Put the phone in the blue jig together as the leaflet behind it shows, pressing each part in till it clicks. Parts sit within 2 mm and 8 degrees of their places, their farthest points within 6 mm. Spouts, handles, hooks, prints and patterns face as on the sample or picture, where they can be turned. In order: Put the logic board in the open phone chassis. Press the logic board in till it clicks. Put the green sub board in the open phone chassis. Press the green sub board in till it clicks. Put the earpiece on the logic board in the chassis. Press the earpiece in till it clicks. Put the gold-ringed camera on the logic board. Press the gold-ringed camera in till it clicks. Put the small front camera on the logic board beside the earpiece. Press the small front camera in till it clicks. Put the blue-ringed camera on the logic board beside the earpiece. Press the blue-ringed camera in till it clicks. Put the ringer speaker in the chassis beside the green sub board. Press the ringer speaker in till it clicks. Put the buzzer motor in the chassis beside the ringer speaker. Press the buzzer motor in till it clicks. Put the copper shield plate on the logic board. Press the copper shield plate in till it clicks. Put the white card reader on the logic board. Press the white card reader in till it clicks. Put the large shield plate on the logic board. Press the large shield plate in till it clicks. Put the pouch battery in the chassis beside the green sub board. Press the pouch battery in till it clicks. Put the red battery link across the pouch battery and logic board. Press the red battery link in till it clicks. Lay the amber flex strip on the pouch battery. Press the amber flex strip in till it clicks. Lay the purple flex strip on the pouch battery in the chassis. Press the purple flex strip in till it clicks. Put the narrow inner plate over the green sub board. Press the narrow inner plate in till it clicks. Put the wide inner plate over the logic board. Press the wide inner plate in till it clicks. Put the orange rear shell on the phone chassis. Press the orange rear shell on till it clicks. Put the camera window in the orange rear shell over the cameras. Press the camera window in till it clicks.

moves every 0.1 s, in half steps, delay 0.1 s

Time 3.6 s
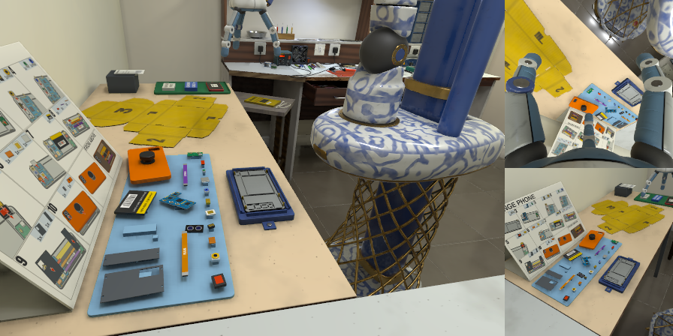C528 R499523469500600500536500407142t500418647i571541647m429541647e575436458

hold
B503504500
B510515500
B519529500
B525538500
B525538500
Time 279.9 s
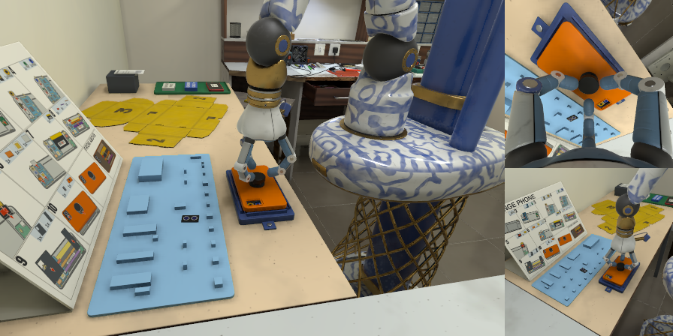C528 R507573390498600502545502411035t500475632i522513633m477513632e547444415

Rt500503500i495497500m504498500
Ri495497500m504498500
Rt500503500i495497500m504498500
Rt500503500i495497500m504498500
Rt500504500i495497499m504497500
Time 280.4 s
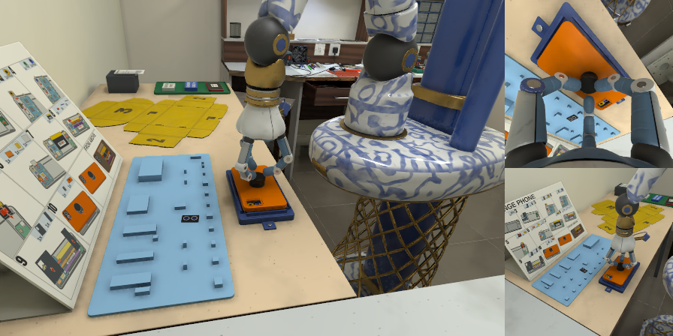C528 R507573390499600501545502411023t500479633i515509633m483510633e546444415

R501500502497500499500t500504500i495497499m504497500
Rt500504500i495497500m504497500
Rt500504500m504498500
Rt500504500i496498500m505498500
Rt500505500i495497500m505498500
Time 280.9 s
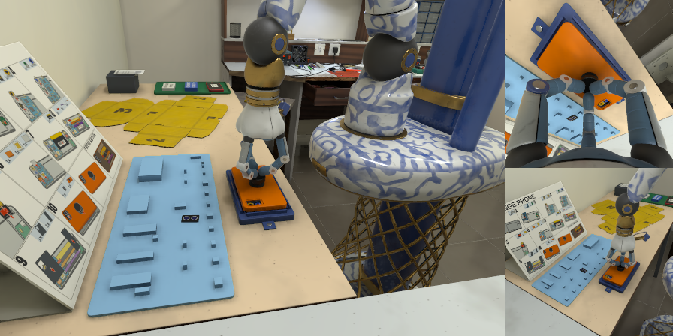C528 R507573390499600500545501411010t500485633i508505633m488507633e546444416

R500500500499500498500t500505500m504497500
Rt500505500m504497500
Rt500505500m505497499
Rt500506500
R500504500t500503497i495497496m505498496
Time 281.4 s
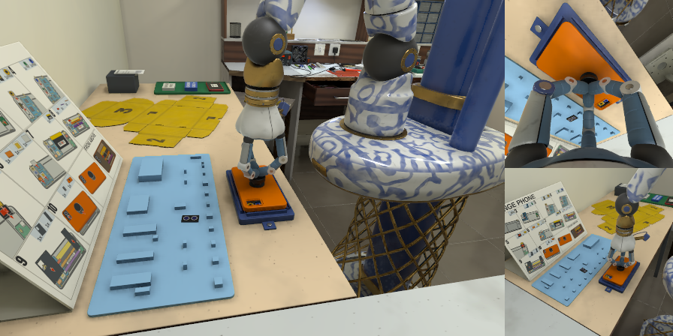C528 R507573390500600500545500411000t500492634i506503634m493504634e546444416

R500508500t500503497m505497496
R500510500t500503497m506497496
R500510500
R499514503
R499516503
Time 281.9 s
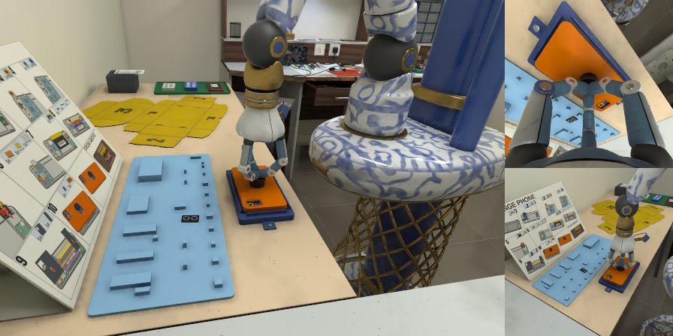C528 R507574390500600500545500411000t500492633i506503633m493504633e545444415

R498518501t500506497i492496495m508495495
R500522500t500511493i485492489m515491489
R500526500t500515489i479488482m521488482
R498526501
R498526501
Ri480489484m519489484
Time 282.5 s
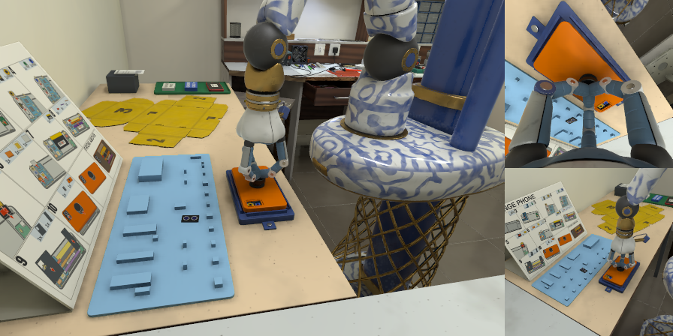C528 R507575390500600500545500411000t500494631i506503631m494503631e544445415

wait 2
R498506501
R498488501t500513491
R496480501t500507494i487493489m512493489
R495476497500504500500t500495499i502501497m498501497
R478486484500518500500t500486502i512507500m488507500
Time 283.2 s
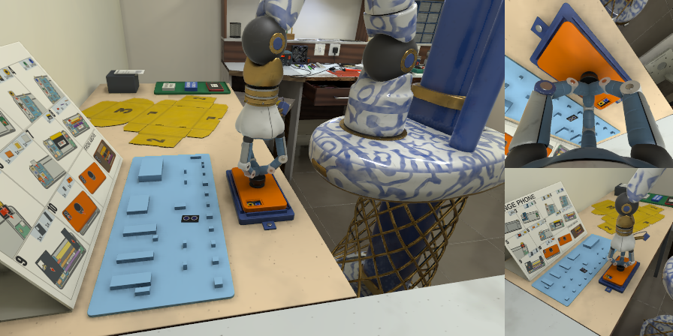C528 R507573390500600500545500411000t500494632i505503632m495503632e546444416

R458498467500534500500t500486503i513508501m488508501
R433510448500556500500t500491501m490506502
R415516433500574500500
R404526424501582502500
R406532425499580503500
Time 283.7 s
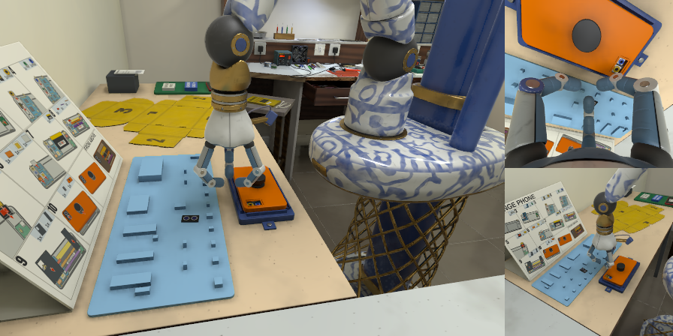C528 R493572380501600500507500400026t500479633i518510633m482510632e539449409

R423532439499566503500
R444528457499548503500
R469524476499526503500
R489520491
R500514500499502503500
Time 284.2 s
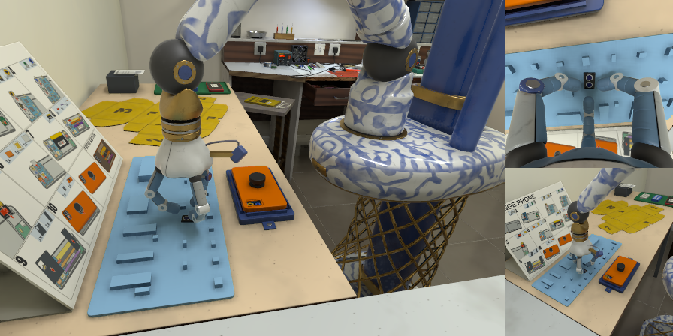C528 R475581367500600500456500410027t500479632i519511633m481510633e528463395

R501508502
R500504500
hold
hold
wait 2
R500502500
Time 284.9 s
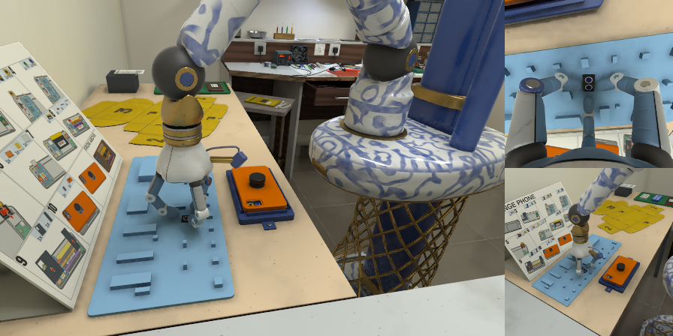C528 R475582367499600500456500410027t500479632i519511633m481510633e528464395

R502506499
R502508499
R500508500
R501508502
hold
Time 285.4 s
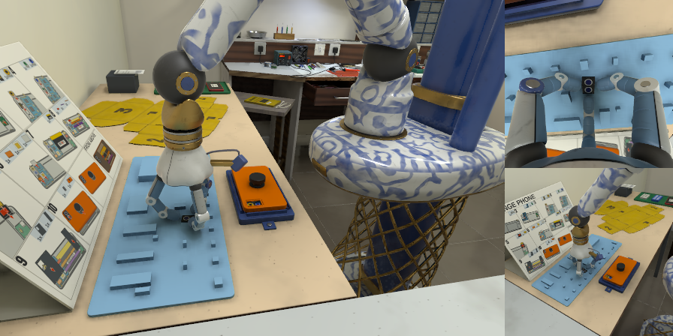C528 R475584366499600500456500410027t500479632i519511633m481510633e527465394

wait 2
Rt500505500i496497500m504498500
hold
Rt500505500i495498500m504498500
Rt500499500i500500499m504498500
Rt500501499i497498498m503498498
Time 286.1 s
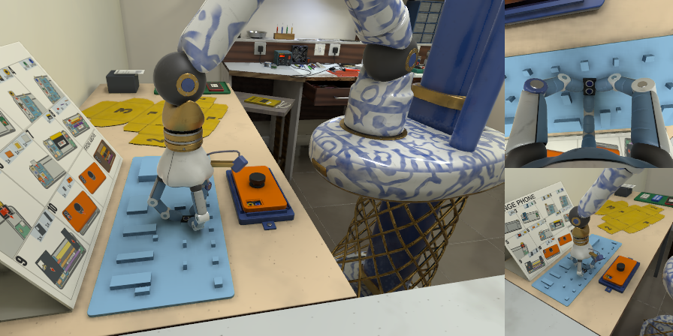C528 R476584367499600500456500410021t500482633i516509633m484509633e527465394

Rt500502498i496497497m504498497
Ri496498498
Ri496498498
hold
hold
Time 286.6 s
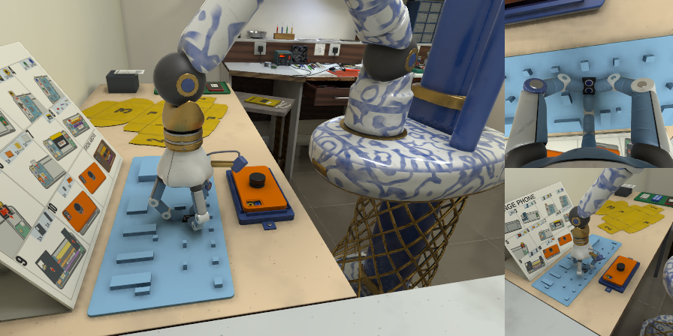C528 R476584367499600500456500410018t500483632i516509632m486508632e527465394

R500492500
R500486500
R500484500
R504484501500498500500
R518480505500496500500
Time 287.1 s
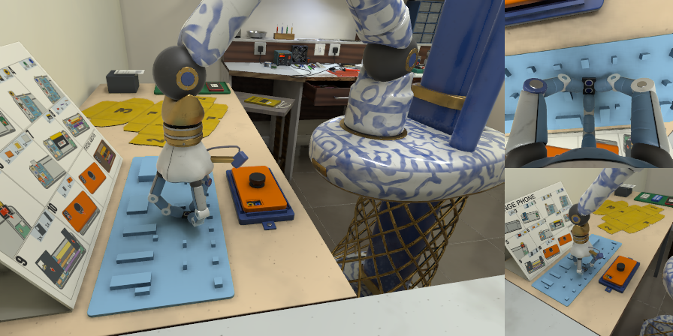C528 R476582367499600500456500410018t500483632i516509632m486508632e528464395

R537478509500494500500
R562476516500492500500
R580478520502490499500
R590478523502488499500
R587482522501490497500e554460518
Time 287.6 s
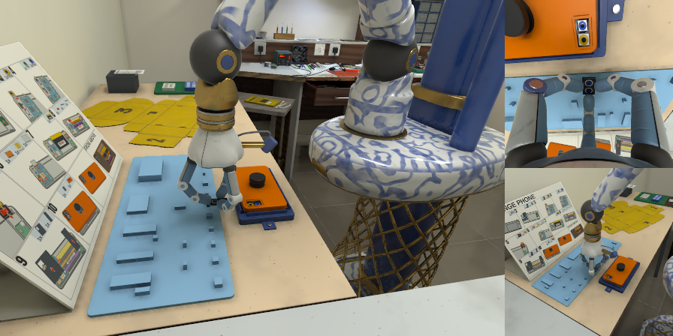C528 R490576370499600500463500407018t500483632i516509632m486508632e536455399

R571490519501492497500
R552498512501494497500
R528508508
R509514503500498500500
Rt500503499i495498498m502498500
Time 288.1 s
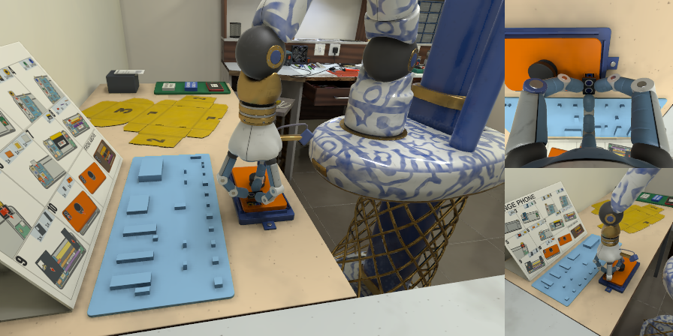C528 R505576374500600500468500405018t500483632i516509632m486508632e546448402

hold
R500500500
hold
hold
hold
R500500500498496507500
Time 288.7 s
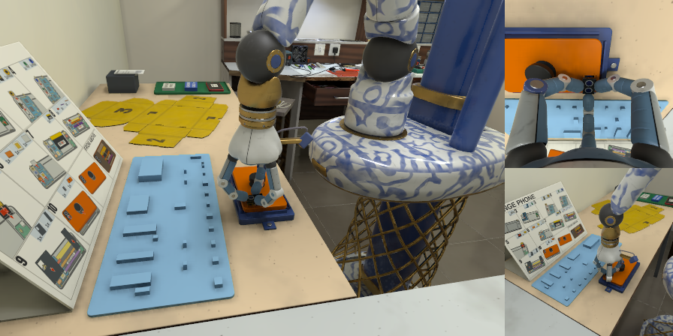C528 R504577373499600500469500405018t500483633i515509633m486508633e545449401

R499500498495492516500i497497497m503499497
R501504497496494514500
R502510499
R498512501
R498508501t500502499i497498498m502499499
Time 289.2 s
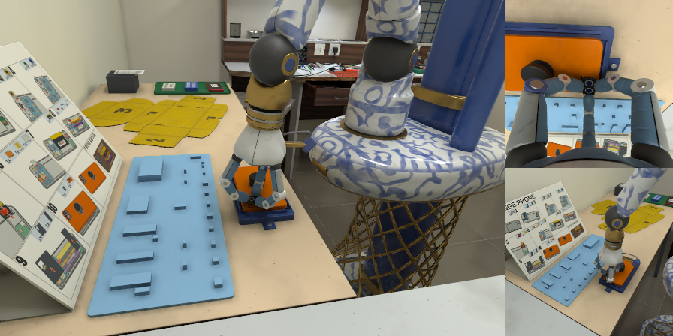C528 R504578373492600498472496404018t500483633i515509632m486508632e547448401

Rt500501500i499499500m501500500
Rt500499500i501500500m499500500
Rt500498500i501501500m499501500
Rt500497500i502501500m498501500
Ri502501500m498501500
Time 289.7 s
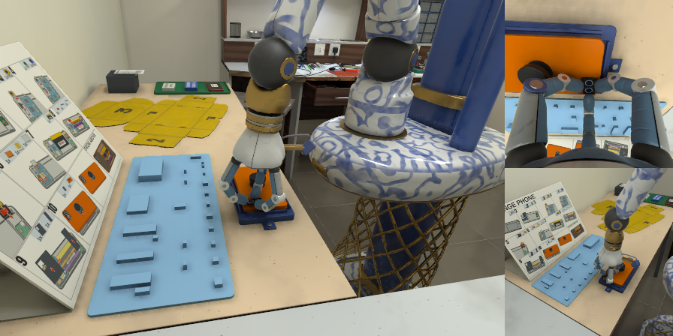C528 R504579373492600498472496404019t500482632i516509632m486508632e546449400

Ri502501500m498501500
hold
Rt500498501
R501494502
R501488502i499500500
R500490500
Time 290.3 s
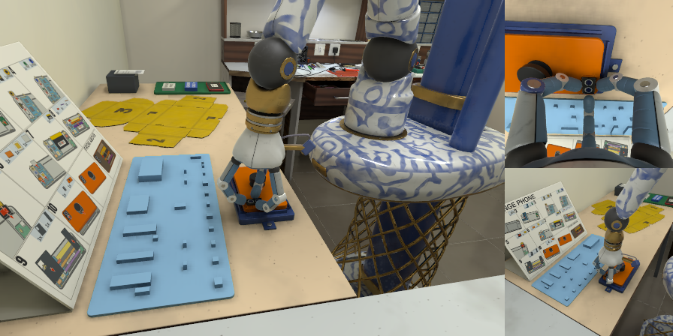C528 R504578373492600498472496404025t500479633i518510632m483510632e547449401

Rt500501500m499500500
hold
Ri501500500
Rt500503499i498499500m502499500
R502500499499500498500t500505499i496498500m504498500
R503500501501500496500m504498500
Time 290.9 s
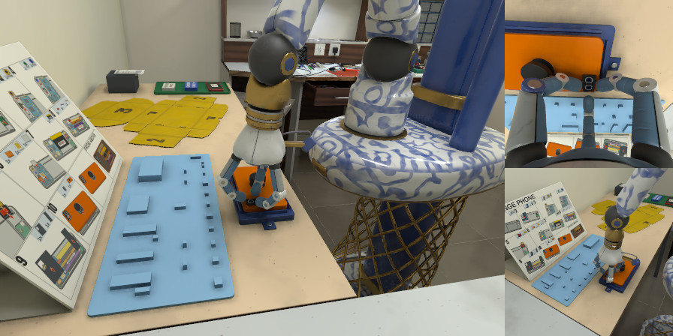C528 R504577373492600498472496404024t500480633i517510632m483510632e547448401

R503498501501500496500t500504500i496497500m504498500
R503498501501500496500t500503500i496497500m504498500
R502498499500500494500t500503500i496497500m504498500
R502500499502500493500t500504500i496498500m504498500
R503500501503500495500t500504500i496498500m504497500
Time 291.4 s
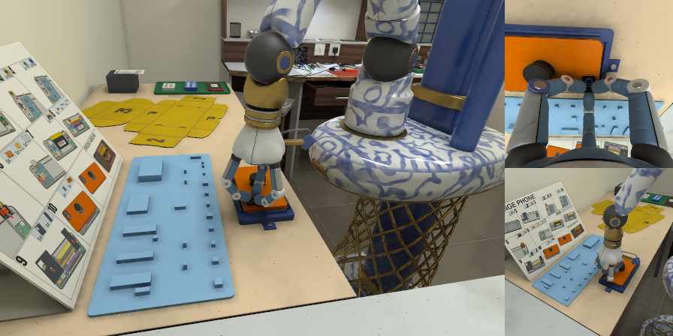C528 R505577373496600498472497404010t500487632i511506632m489506633e546448402

R503500501501500496500t500504500i496498500m504497500
R501502502t500504500i496498500m504497500
R500508500t500504500i496498500m504498500
R500510500t500501500i499499499m502500499
R500510500t500503498i496498497m505498496
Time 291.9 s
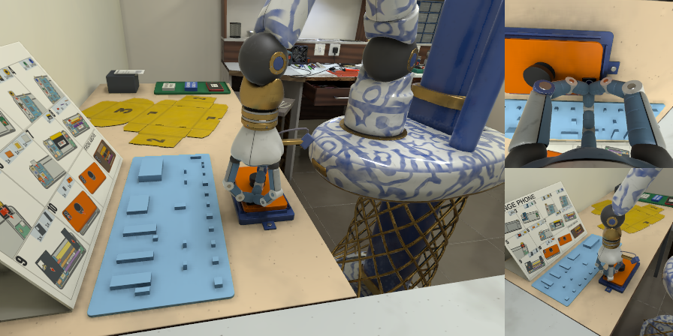C528 R505578373499600499472499404000t500492633i507504633m493504634e544449402

R500512500t500505497i493496495m508496495
R500514500t500510493i486492489m514492489
R500518500t500515489i480488482m520489482
R503520501
R503522501t500513491i482489484
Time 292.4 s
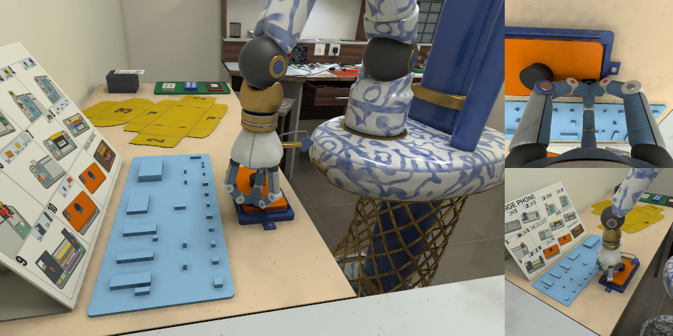C528 R505579373499600499472499404000t500494631i505503631m494503631e544450401

R503524501
R503526501
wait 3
R503528501
hold
hold
R503506501
R503486501t500512492i483490485m518490485
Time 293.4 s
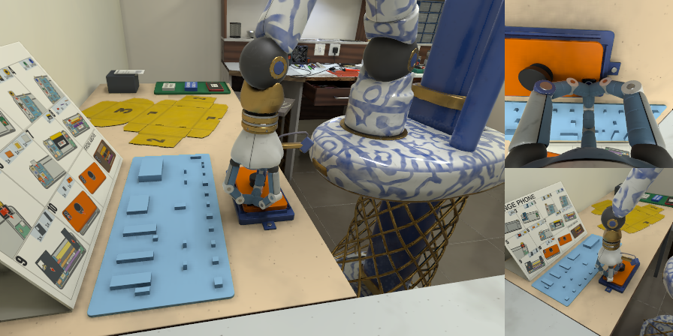C528 R505579373498600498472498404000t500494630i505503631m494503631e543450401

R503476501t500504496i492495493m509495493
R504472501t500484506i511506504m490506504
R504468501t500473508i522513507m478513507
R504460501t500474507i523514507m477514507
R507454502t500484502i519511504m481511504
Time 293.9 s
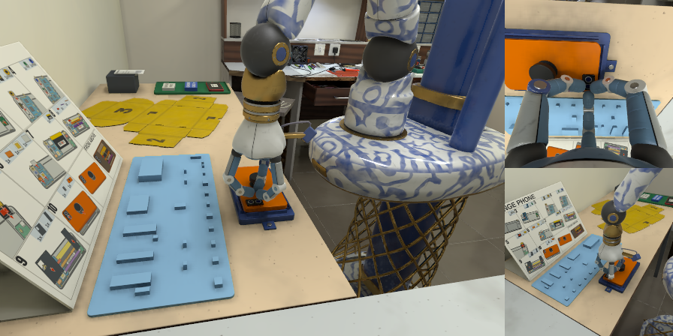C528 R506573373499600499472499404019t500480637i514508635m486508635e547447404

R511454503
R516454503i505503501
R518454505502500499500t500498500
R518456505
R518456505t500500499
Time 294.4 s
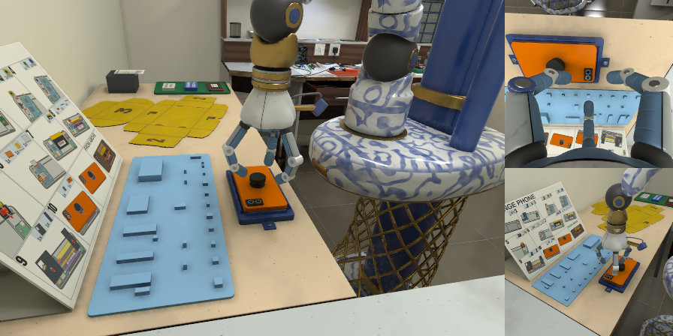C528 R509561374499600499472499404058t500464639i532519639m468518639e555441411

R516456505t500501500
R514458504t500499501
R511468503
R509480501
R504494501
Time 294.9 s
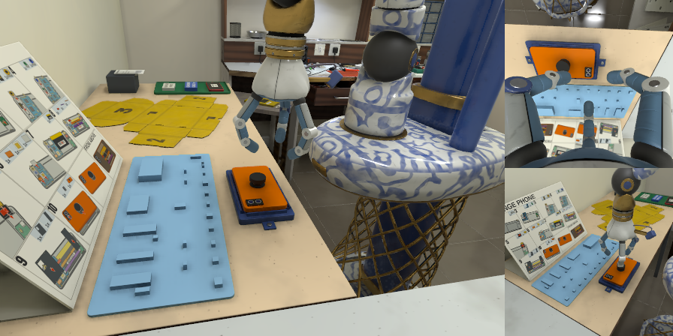C528 R513550375499600499472499404059t500462639i532519640m467519639e563438418

R502506499
R500508500
hold
hold
hold
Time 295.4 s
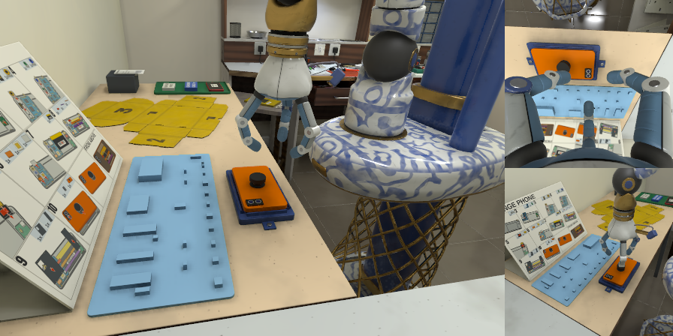C528 R514550375499600500472500404059t500462639i532519640m467519639e563438418

hold
hold
hold
hold
hold
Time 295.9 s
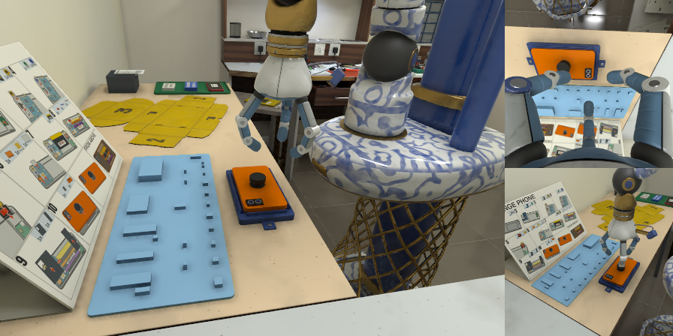C528 R514550375499600500472499404059t500462639i532519640m467519639e563438418

hold
hold
hold
hold
hold
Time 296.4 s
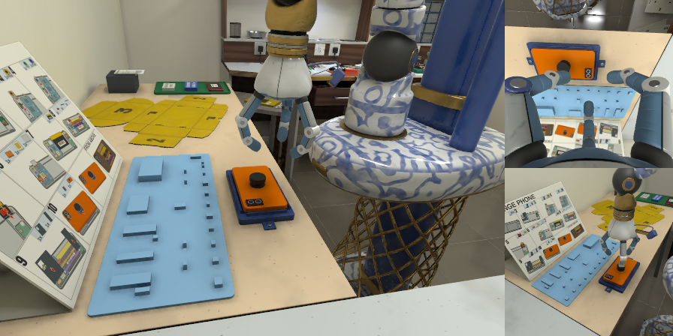C528 R514550375499600500472499404059t500462639i532519640m467519639e563438418

done
